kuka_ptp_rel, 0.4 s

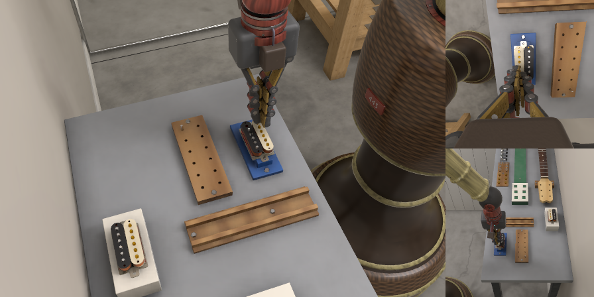R joints -1 6 37 105 8 32 -90, 496 29 75, 0 7 -100, 100 -9 -1, 0. Torso joints 250. Camera 751 464 644, -24 -55 -80, -92 40 0

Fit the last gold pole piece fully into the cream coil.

PTP_REL {A1 0.03, A2 1.10, A3 0.86, A4 -0.38, A5 0.33, A6 -1.52, A7 -0.42}
